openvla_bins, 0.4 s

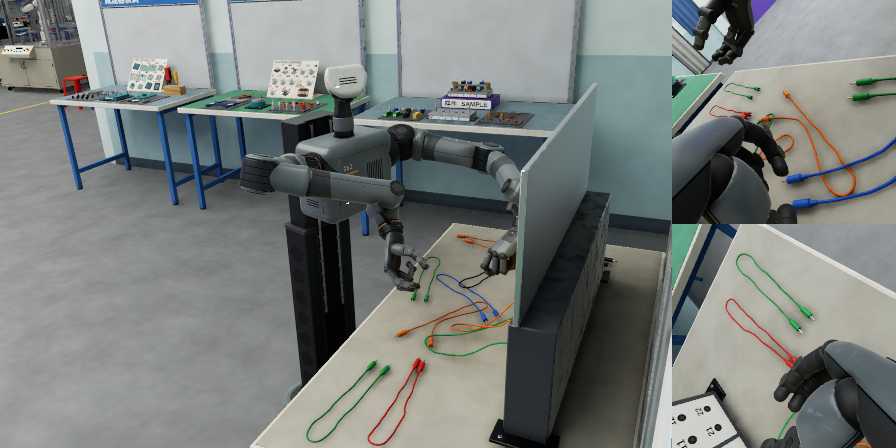R 203 126 1524, 71 43 -56, -46 88 10, 37, tips 17 20 123, 26 73 124, 6 74 124, -13 40 67. L 456 139 1700, 7 92 40, 86 -25 45, 14, tips 17 -25 108, 26 -68 109, 6 -44 75, -13 -40 66. Base. Camera 921, -6 -92 -39

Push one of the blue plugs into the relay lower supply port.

128 128 128 128 128 128 97 128 128 128 128 128 128 128 128 128 128 128 128 100 188 94 129 148 136 38 128 128 128 128 128 128 128 128 128 128 128 128 128 128 128
